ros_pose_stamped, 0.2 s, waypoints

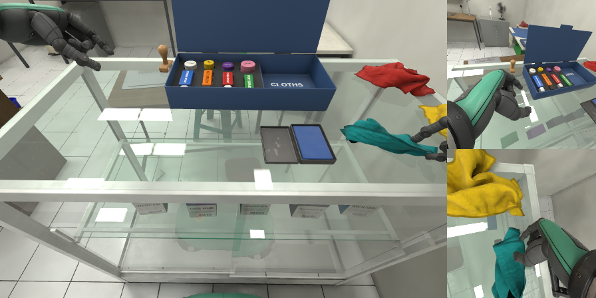R 393 -417 29, 36 36 -86, -62 -60 -51, 16, tips 15 25 125, 15 69 125, 6 43 74, -10 40 66, -21 39 59. L 514 241 160, -1 -71 -71, -100 1 0, 30, tips 15 -16 125, 15 -78 126, 6 -44 74, -10 -40 66, -22 -39 59. Base. Head 0 44. Camera 116 0 336, 66 0 -75, 0 -100 0
right_pose: {position: {x: 0.3929, y: -0.4174, z: 0.0288}, orientation: {x: -0.890, y: 0.374, z: -0.098, w: 0.243}}
right_gripper: {position: 0.0165}
right_thumb: {thumb_x: 0.0149, thumb_y: 0.0247, thumb_z: 0.1246}
right_index: {index_x: 0.0151, index_y: 0.0691, index_z: 0.1254}
right_middle: {middle_x: 0.0058, middle_y: 0.0432, middle_z: 0.0742}
right_ring: {ring_x: -0.0096, ring_y: 0.0400, ring_z: 0.0659}
right_little: {little_x: -0.0210, little_y: 0.0390, little_z: 0.0594}
left_pose: {position: {x: 0.5142, y: 0.2406, z: 0.1603}, orientation: {x: 0.649, y: -0.658, z: 0.268, w: 0.272}}
left_gripper: {position: 0.0302}
left_thumb: {thumb_x: 0.0148, thumb_y: -0.0158, thumb_z: 0.1245}
left_index: {index_x: 0.0147, index_y: -0.0782, index_z: 0.1256}
left_middle: {middle_x: 0.0065, middle_y: -0.0437, middle_z: 0.0740}
left_ring: {ring_x: -0.0103, ring_y: -0.0400, ring_z: 0.0659}
left_little: {little_x: -0.0216, little_y: -0.0392, little_z: 0.0592}
base: {forward: 0.0000, left: 0.0000, turn_left: 0.000}
head: {pan: -0.002, tilt: 0.768}

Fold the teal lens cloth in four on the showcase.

right_pose: {position: {x: 0.3931, y: -0.4154, z: 0.0340}, orientation: {x: -0.889, y: 0.374, z: -0.099, w: 0.243}}
right_gripper: {position: 0.0163}
right_thumb: {thumb_x: 0.0152, thumb_y: 0.0249, thumb_z: 0.1241}
right_index: {index_x: 0.0147, index_y: 0.0691, index_z: 0.1254}
right_middle: {middle_x: 0.0057, middle_y: 0.0433, middle_z: 0.0744}
right_ring: {ring_x: -0.0097, ring_y: 0.0400, ring_z: 0.0660}
right_little: {little_x: -0.0204, little_y: 0.0391, little_z: 0.0589}
left_pose: {position: {x: 0.5144, y: 0.2404, z: 0.1602}, orientation: {x: 0.649, y: -0.658, z: 0.269, w: 0.272}}
left_gripper: {position: 0.0301}
left_thumb: {thumb_x: 0.0141, thumb_y: -0.0157, thumb_z: 0.1246}
left_index: {index_x: 0.0147, index_y: -0.0776, index_z: 0.1257}
left_middle: {middle_x: 0.0065, middle_y: -0.0436, middle_z: 0.0733}
left_ring: {ring_x: -0.0103, ring_y: -0.0401, ring_z: 0.0653}
left_little: {little_x: -0.0214, little_y: -0.0392, little_z: 0.0592}
base: {forward: -0.0002, left: 0.0001, turn_left: 0.000}
